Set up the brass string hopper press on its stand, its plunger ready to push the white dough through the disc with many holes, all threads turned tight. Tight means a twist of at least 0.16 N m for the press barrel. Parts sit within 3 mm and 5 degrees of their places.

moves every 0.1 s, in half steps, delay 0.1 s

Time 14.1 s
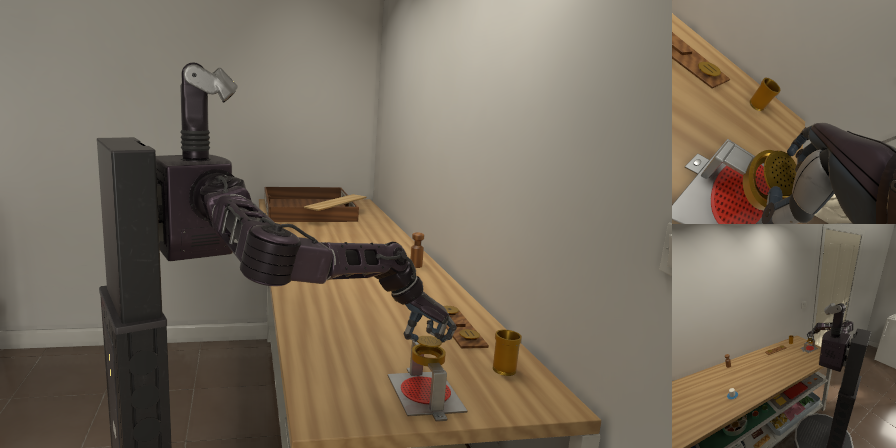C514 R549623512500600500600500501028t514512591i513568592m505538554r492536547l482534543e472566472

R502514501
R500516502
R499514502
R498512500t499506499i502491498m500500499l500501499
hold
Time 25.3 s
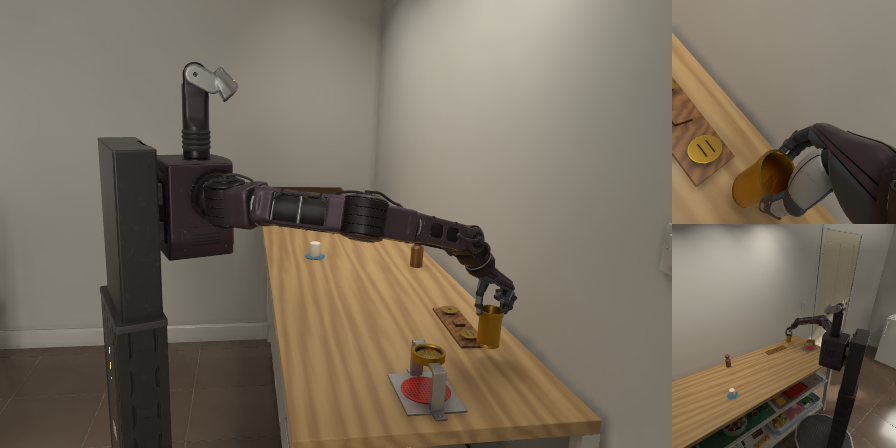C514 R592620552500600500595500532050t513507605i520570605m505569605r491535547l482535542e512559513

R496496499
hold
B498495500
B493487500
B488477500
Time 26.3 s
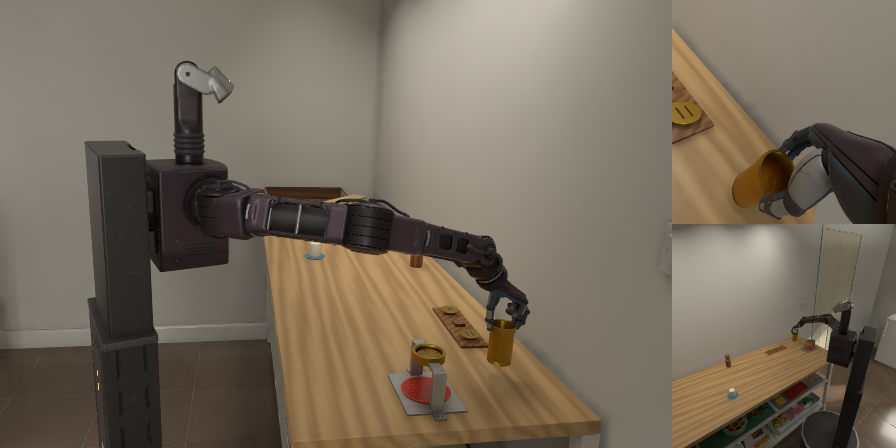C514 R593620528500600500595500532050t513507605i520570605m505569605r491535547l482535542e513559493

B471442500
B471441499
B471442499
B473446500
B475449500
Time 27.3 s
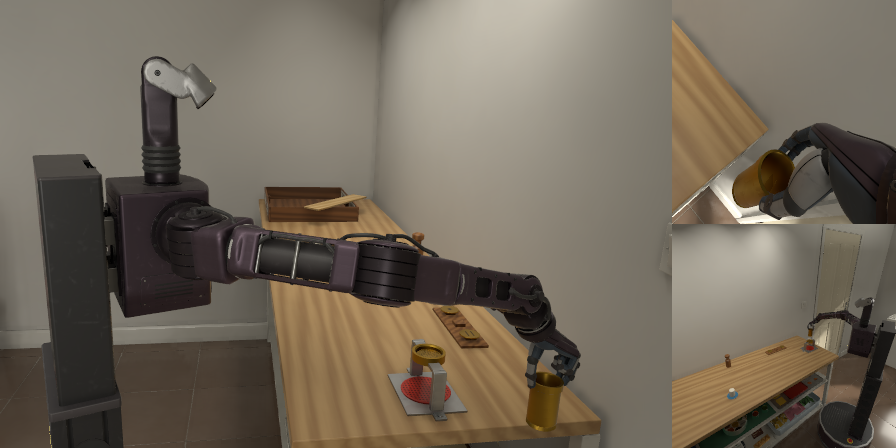C514 R595620472500600500595500532050t513507605i520570605m505569605r491535547l482535542e516558435

hold
hold
hold
hold
hold
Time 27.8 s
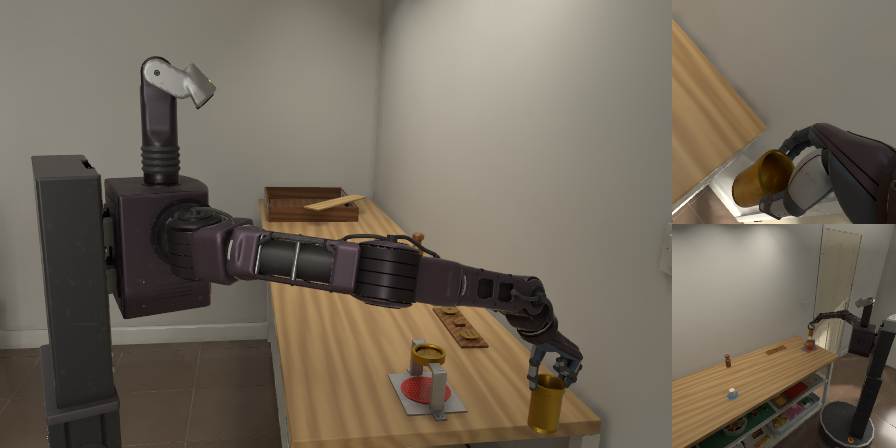C514 R596620471500600500595500532050t513507605i520570605m505569605r491535547l482535542e516558432

hold
hold
R495490503500496500500
R493482504500490500500
R487474507500482500500
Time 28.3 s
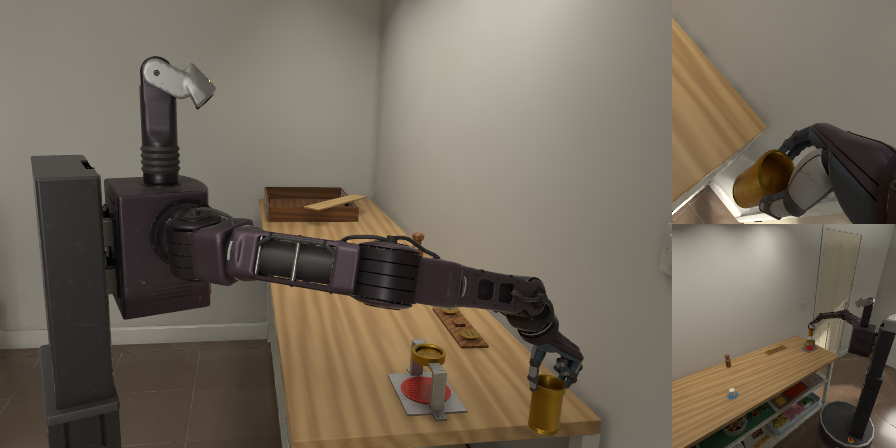C514 R595619471500600500594500534050t513507605i520570605m505569605r491535547l482535542e516558432

R481470513500474500500
R473468523500468500500
R466468529500464500500
R462470532500460500500
R461472534500460500500
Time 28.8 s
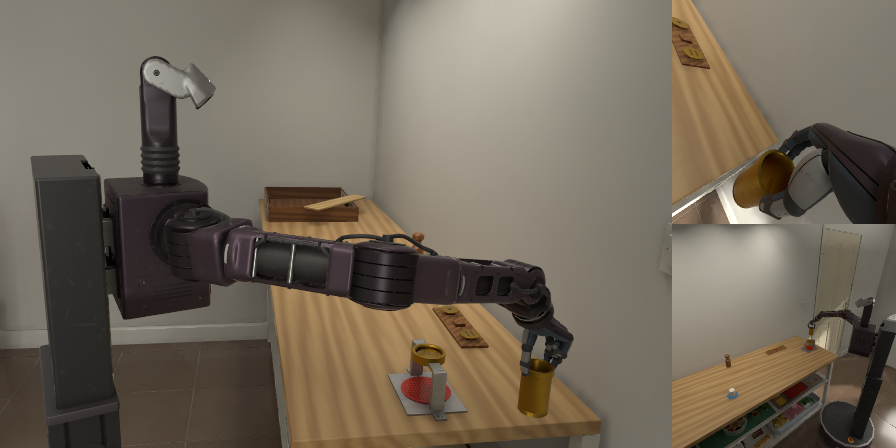C514 R589612476500600500581500558050t513507605i520570605m505569605r491535547l482535542e514557428

R459476535500460500500
R457478535500460500500
R457478535500458500500
R457478535500458500500
R459478535500460500500e501492504
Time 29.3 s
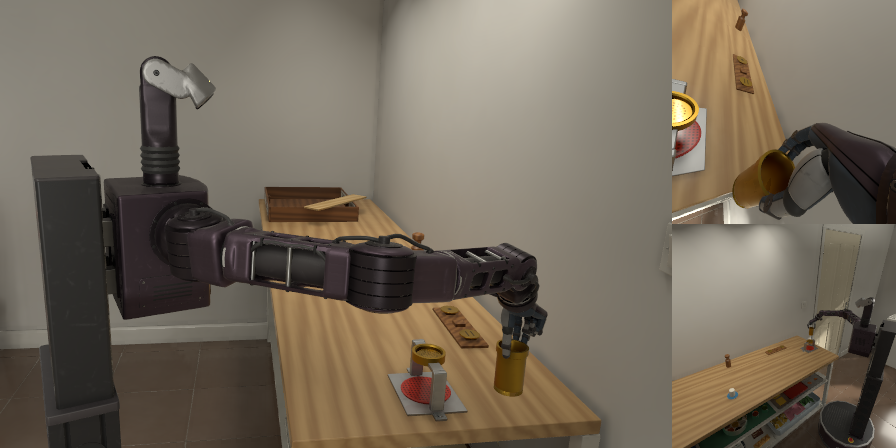C514 R581608484500600500559500581050t513507605i520570605m505569605r491535547l482535542e514557427

R459480535500460500500
R459478535500460500500
R459478535500460502500
R459478535500460502500
R457480535500460500500
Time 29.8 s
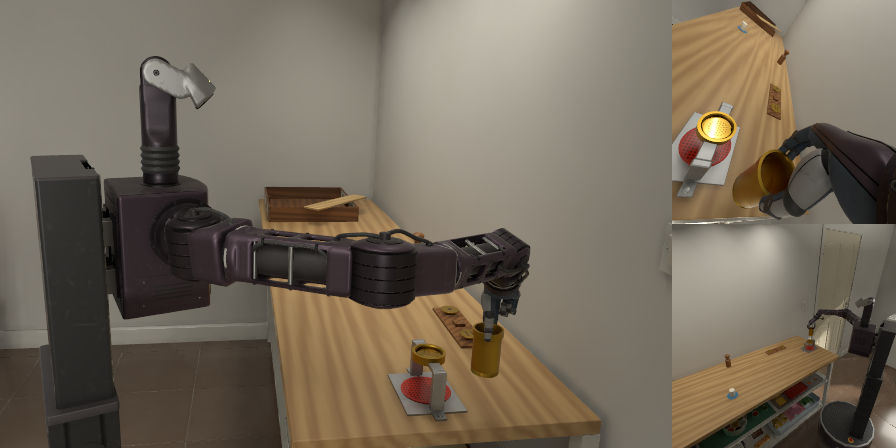C514 R571603493500600500525500597050t513507605i520570605m505569605r491535547l482535542e515556430

R459480535500460500500
R459480535500460500500
R459478535500460500500
R459480535500460500500
R459480535500460502500
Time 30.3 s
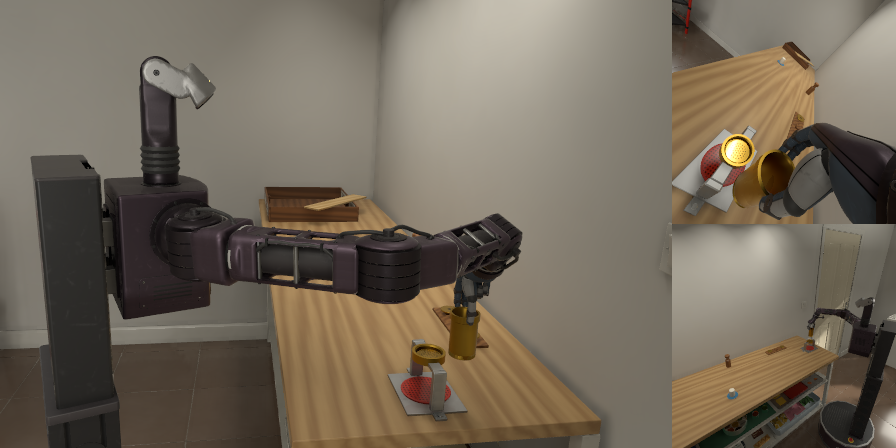C514 R561599501500600500490500600050t513507605i520570605m505569605r491535547l482535542e517556434

R457482535500460502500e509490529
R459486535500460500500
R459490535500460500500
R462498532500464500500
R467508527500468500500e506500525
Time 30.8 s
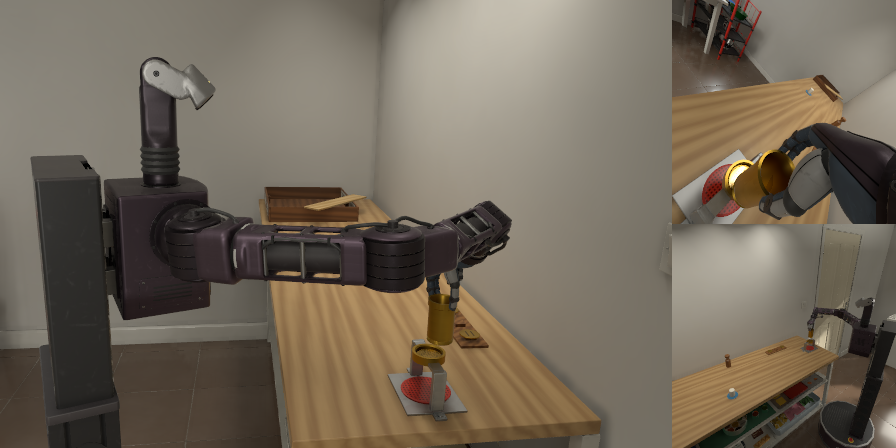C514 R553597509500600500460500592050t513507605i520570605m505569605r491535547l482535542e519555441

R477516516500474500500e505498521
R484518510500478500500e505498519
R493516504500484500500e504500516
R495512503500488500500e503500514
Re502496508
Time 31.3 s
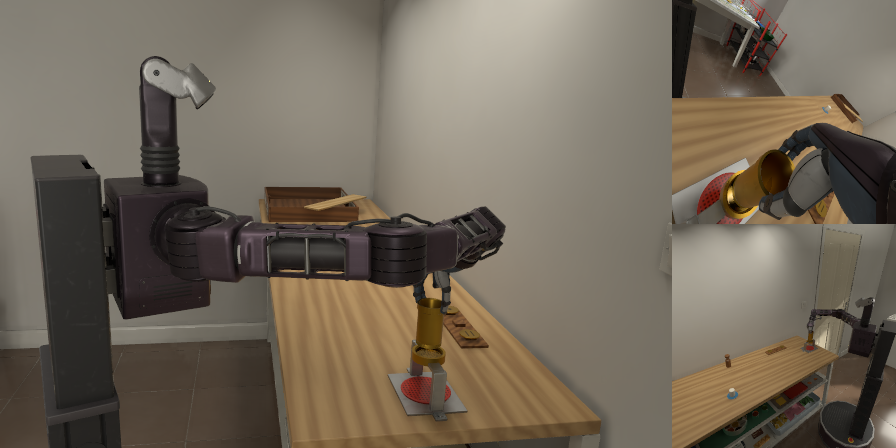C514 R549601512500600500443500582050t513507605i520570605m505569605r491535547l482535542e520555446

hold
hold
hold
R498498500
R500504500
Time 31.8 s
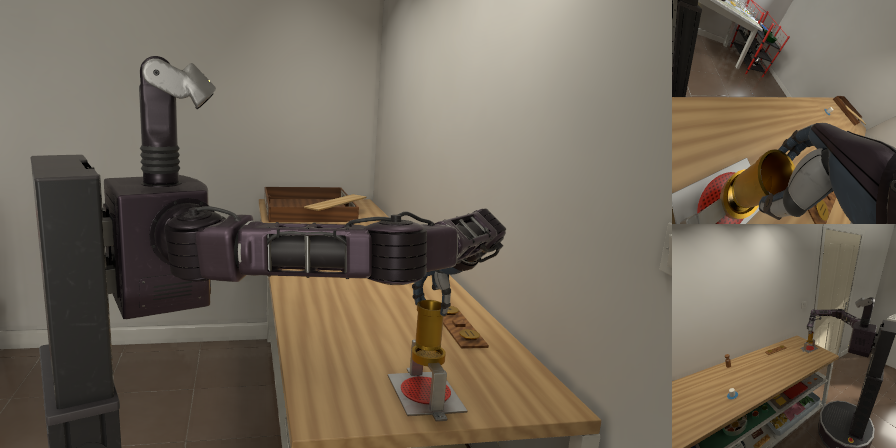C514 R549602512500600500442500581050t513507605i520570605m505569605r491535547l482535542e520555447

R500508500
R498508500
R498508500
R498508500
R498508500
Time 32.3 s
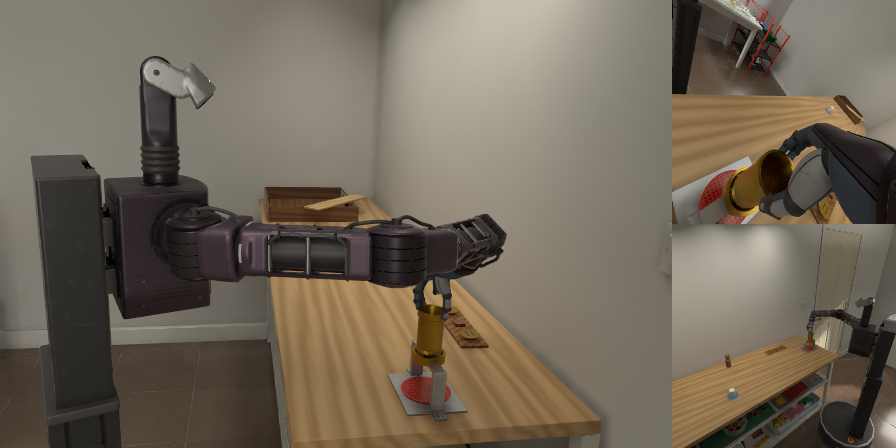C514 R549605512500600500442500581050t513507605i520570605m505569605r491535547l482535542e520556447

R496508501
hold
R496496501
hold
hold
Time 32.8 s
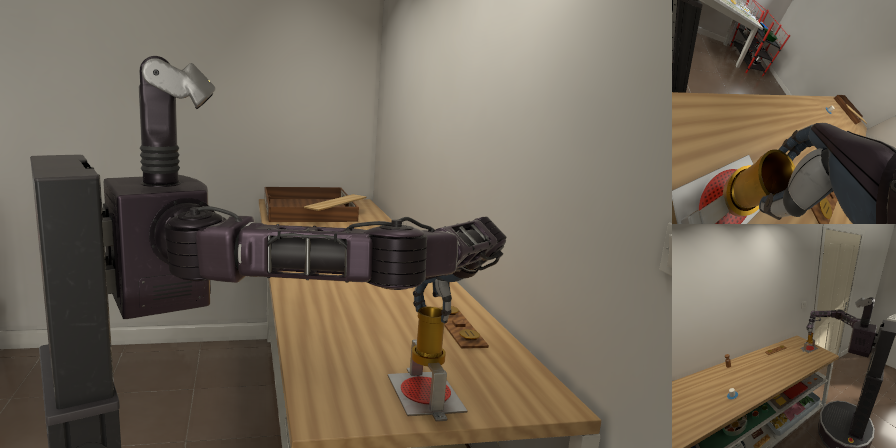C514 R550606512500600500442500581050t512507605i520570605m505569605r491535547l482535542e521557447

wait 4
R496498501500508500500
R496498501500518500500
R496496501500536498500
R496498501500554498500
R498498499500578498500
